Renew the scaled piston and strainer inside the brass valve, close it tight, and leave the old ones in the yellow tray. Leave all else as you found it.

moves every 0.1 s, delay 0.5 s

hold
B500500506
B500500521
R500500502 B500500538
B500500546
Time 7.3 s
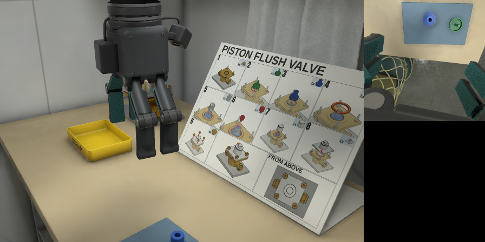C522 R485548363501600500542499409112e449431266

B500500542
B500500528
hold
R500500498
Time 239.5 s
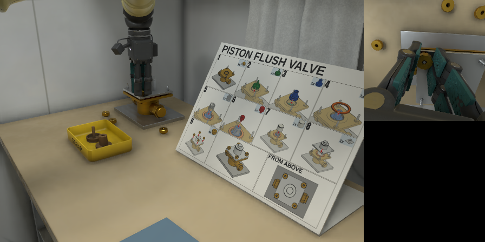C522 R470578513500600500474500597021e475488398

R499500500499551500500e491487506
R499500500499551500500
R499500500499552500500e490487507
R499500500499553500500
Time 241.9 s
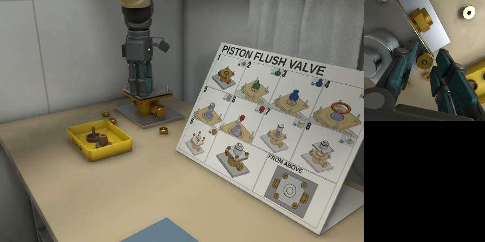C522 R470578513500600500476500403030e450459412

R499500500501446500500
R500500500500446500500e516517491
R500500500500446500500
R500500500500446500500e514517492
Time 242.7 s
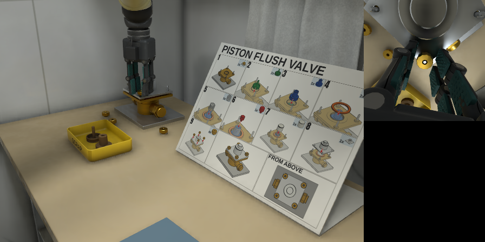C522 R470578513500600500594500467030e464470404

R500501500500449500500e509516495
R499500500500449500500
R500499500501448500500e508513495
R500500500501448500500
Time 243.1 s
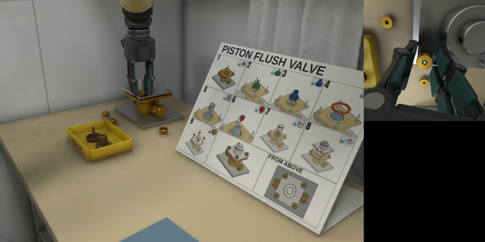C522 R470577513501600500583500555030e470479401

R500501500500449500500e506513496
R499500500500449500500
R499500500500449500500e505512497
R500499500500449500500
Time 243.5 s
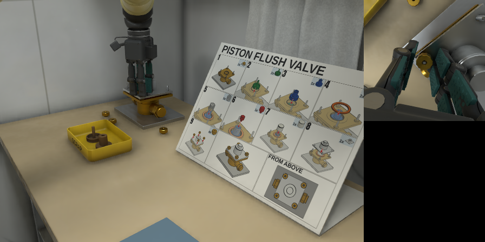C522 R470577513501600500519500598030e474485398

R500500500500448500500e506517497
R500500500500455500500e506517496
R500501500500475500500
R500500501500493500488
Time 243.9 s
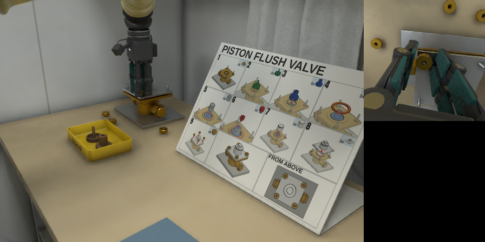C522 R470578513501600500443500582030e476490397

R499499501500503500500
R500500500500512500500
R500500500500530500500
R500500500500546500500
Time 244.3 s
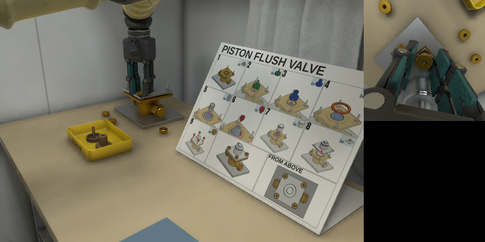C522 R470578513500600500407501536030e478495396

R500500500500551500500
R499500500500551500500e495487503
R499500500500552500500
R499500500499552500500e495490503
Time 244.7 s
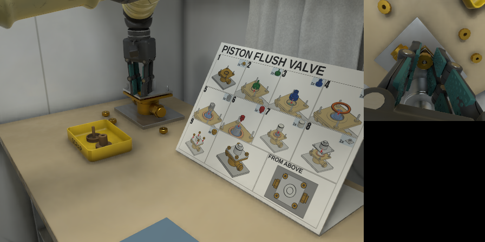C522 R470578513500600500412501547021e478495396

R499500501499551500500
R500500500499551500500e493488505
R500500500499552500500
R500500501499552500500e492488505
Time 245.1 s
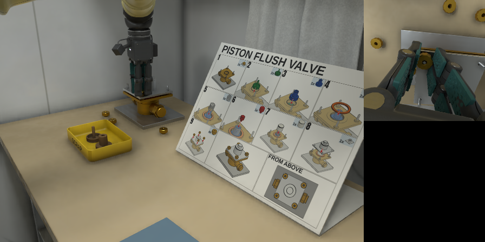C522 R470578513500600500470500595021e476489397

R499500501499551500500
R499500501500551500500e492487504
R499500501500552499500
R500500500499553500500e488485507
